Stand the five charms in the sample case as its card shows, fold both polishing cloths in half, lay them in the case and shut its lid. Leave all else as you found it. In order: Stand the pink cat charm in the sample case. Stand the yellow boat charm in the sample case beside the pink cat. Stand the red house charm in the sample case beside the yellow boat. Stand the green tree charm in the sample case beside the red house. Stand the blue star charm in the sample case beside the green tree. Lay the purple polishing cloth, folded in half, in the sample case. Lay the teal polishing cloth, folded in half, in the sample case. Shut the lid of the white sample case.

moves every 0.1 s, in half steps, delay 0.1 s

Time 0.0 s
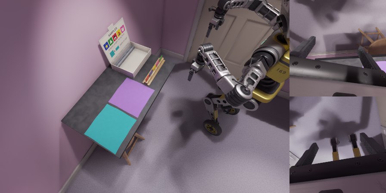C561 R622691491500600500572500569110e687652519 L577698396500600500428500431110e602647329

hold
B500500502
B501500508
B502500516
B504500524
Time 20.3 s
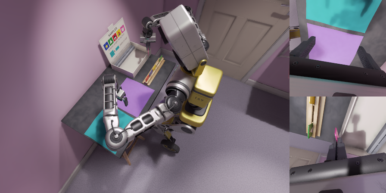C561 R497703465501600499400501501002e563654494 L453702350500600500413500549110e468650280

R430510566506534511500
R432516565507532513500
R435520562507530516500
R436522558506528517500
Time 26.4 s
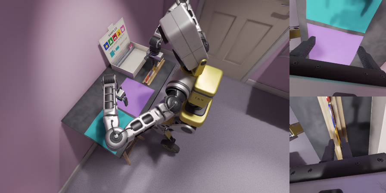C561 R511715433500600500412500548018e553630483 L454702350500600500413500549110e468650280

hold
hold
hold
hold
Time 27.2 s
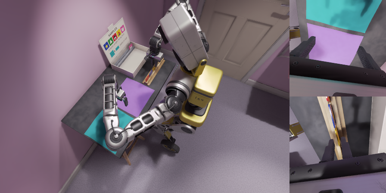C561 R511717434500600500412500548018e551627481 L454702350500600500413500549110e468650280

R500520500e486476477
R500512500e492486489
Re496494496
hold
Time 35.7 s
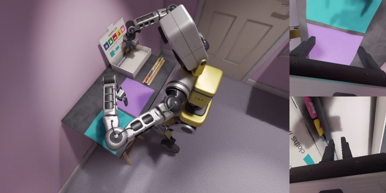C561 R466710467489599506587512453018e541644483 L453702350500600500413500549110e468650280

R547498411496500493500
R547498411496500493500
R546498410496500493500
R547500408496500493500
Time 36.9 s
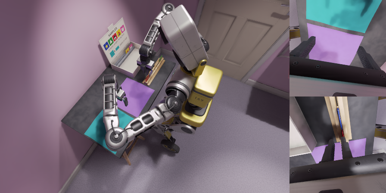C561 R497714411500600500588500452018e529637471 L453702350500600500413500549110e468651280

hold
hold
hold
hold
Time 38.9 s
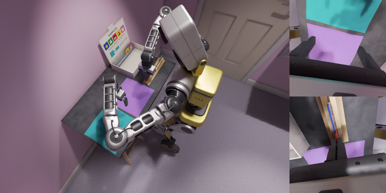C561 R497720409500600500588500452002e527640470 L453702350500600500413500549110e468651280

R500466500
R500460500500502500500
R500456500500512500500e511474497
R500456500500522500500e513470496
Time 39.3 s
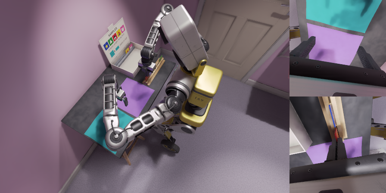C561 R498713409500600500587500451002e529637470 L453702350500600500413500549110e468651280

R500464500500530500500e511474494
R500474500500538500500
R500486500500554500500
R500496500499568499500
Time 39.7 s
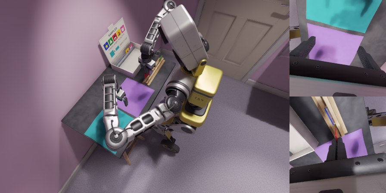C561 R498705409500600500567500425002e532630469 L454702350500600500413500549110e468650280

R499500499500586500500
R500502500501600499500e504472484
R500500500500606500500
R500500500500606500500
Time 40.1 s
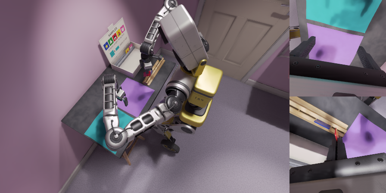C561 R497705409500600500501500400002e533625467 L453702350500600500413500549110e468650280

R500500500500606500500e507468479
R500500500500604500500
R500500500500594500500
R499500501500580500500
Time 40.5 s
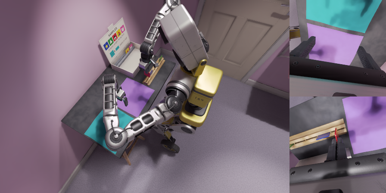C561 R497705409500600500432500427002e534619462 L454702350500600500413500549110e468650280

R491496511500560500500
R483496525500546500500
R469494545500540500500
R459492561500538500500
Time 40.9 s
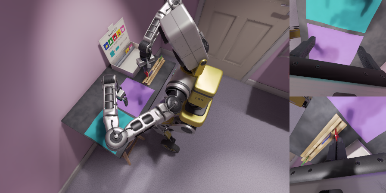C561 R493704414500600500409500459002e536617463 L454702350500600500413500549110e468650280

R452492568500538500500
R447494572500538500500
R447496575500538500500
R449500576501538501500
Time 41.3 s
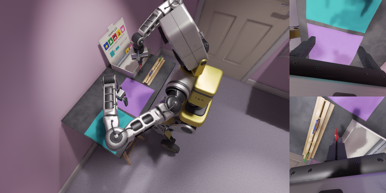C561 R482703430500600499401500487002e538621467 L453702350500600500413500549110e468650280

R449502573501538501500
R449506570501538501500e487532515
R449512570504534504500e487542521
R449516570506532509500e489540520
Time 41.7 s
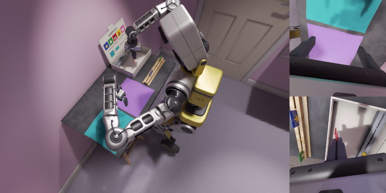C561 R471705446499600501401499515002e535627471 L453702350500600500413500549110e468650280

R449516570504532513500
R449518568506530514500e491530511
R452520565507528516500e493534513
R456518558506526517500
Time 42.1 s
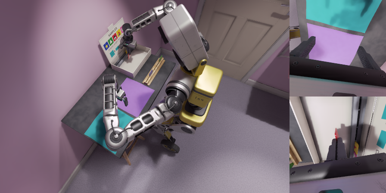C561 R460709461490599506408488537002e533635473 L453702350500600500413500549110e468650280

R466512545504520516500
R477508531504514513500
R487504515
hold
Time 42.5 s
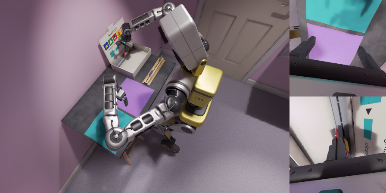C561 R454711468482598510414479546002e533637474 L453702350500600500413500549110e468650280

R500500500500500500500
hold
R500500500
R493504501499500499500
R486510506497500497500
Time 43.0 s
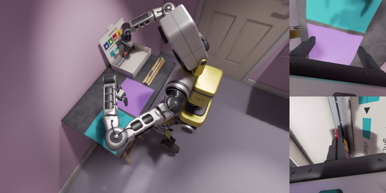C561 R454711468482598510414480547002e532637474 L454702350500600500413500549110e468650280

R477518511497500494500
R473522513497500494500
R480522508
R490520504499500499500
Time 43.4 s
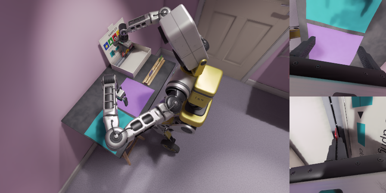C561 R449715470486599508413484547002e527642472 L453702350500600500413500549110e468650280

R497516503
R500512500
R500508500
R499506501
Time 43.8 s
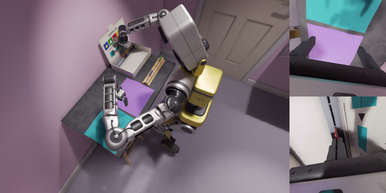C561 R449718470486599507413484547002e526645471 L454702350500600500413500549110e468650280

R500504500
R501504499
R500506500
hold
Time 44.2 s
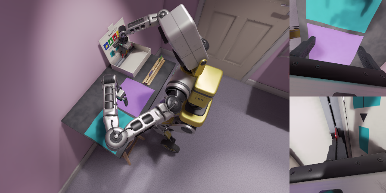C561 R449719471486599507413484547002e526645471 L454702350500600500413500549110e468650280

R500504500
hold
R500500500
hold
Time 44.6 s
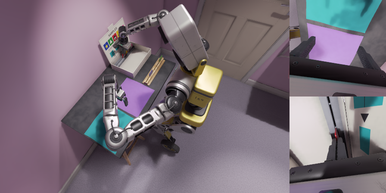C561 R448720471486599507413484547002e525646471 L453702350500600500413500549110e468650280

hold
hold
hold
R500500500500500500516
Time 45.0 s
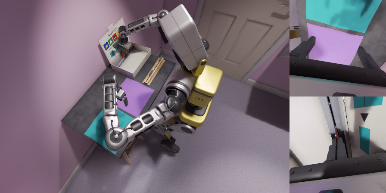C561 R448720471486599507413484547002e525646471 L453702350500600500413500549110e468650280

hold
hold
hold
hold
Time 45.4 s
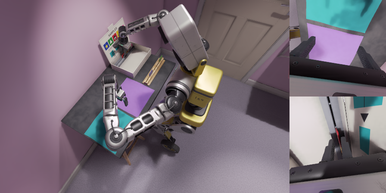C561 R448720471486599507413484547018e525646471 L453702350500600500413500549110e468650280

R501490499
R507476496
R523464492
R547456488500500497500
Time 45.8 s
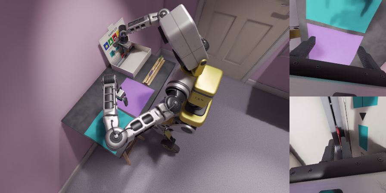C561 R450716470486599507413484547018e526644471 L453702350500600500413500549110e468650280

R571466486499500496500
R589484485497500494500
R600496485496500493500
R605498484494500491500e576494543
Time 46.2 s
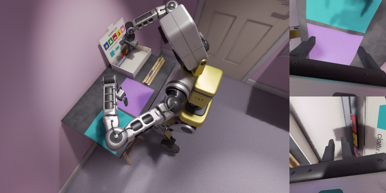C561 R466710467489599506413487547018e538636478 L453702350500600500413500549110e468650280

R605498484494500491500
R603500485496500493500
R603500485497500491500
R605500484497500491500e578518530
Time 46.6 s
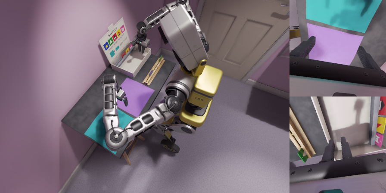C561 R492710463494600503412494547018e559634487 L453702350500600500413500549110e468650280

R603502485496500493500e582528529
R603506485496500493500e582530523
R596514484497500494500e575540519
R585522486499500496500e568544515
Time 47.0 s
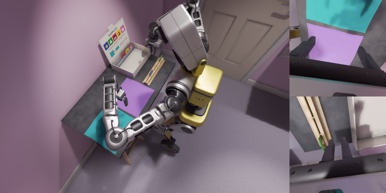C561 R514711460498600501412498547018e576641493 L454702350500600500413500549110e468650280

R565524492e554540509
R544518493e537536506
R524512496e517526503
hold
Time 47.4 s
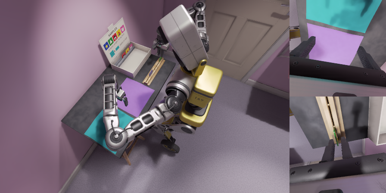C561 R524715458499600500412499547018e586649495 L453702350500600500413500549110e468650280

hold
hold
R500502500
R500512500
R500522500
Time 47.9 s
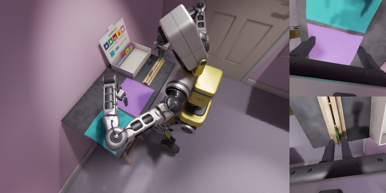C561 R524715458500600500412500547018e585649495 L454702350500600500413500549110e468650280

R500524500
R500522500
R500512500
hold
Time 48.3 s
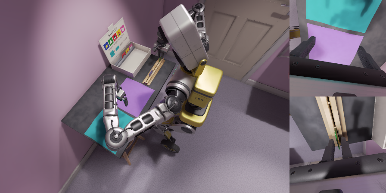C561 R524720458500600500412500547018e585651495 L454702350500600500413500549110e468650280

R500500500
R500500500500500500494
hold
hold
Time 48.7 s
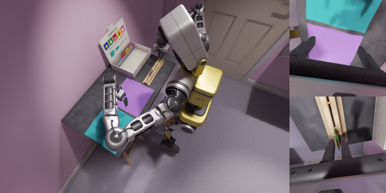C561 R524721458500600500412500547012e584651495 L453702350500600500413500549110e468650280

R500500500500500500496
hold
R500500500500500500497
hold
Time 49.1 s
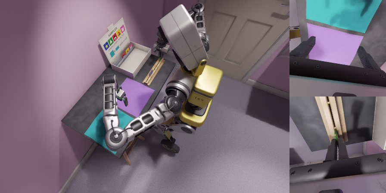C561 R524721458500600500412500547002e584651495 L453702350500600500413500549110e468650280

hold
R500494500
R500482500
R500470500
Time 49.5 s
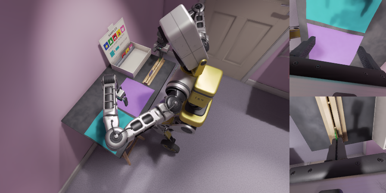C561 R524720458500600500412500547002e585651495 L453702350500600500413500549110e468650280

R500462500
R500458500500494500500
R500454500499484499500
R499458501499474499500
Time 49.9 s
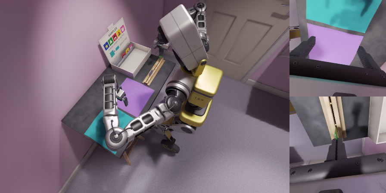C561 R524711458500600500410500544002e586649495 L453702350500600500413500549110e468650280

R499470501500466500500
R500482500500454500500e500490497
R500492500500440500500e500492497
R500498500500422500500
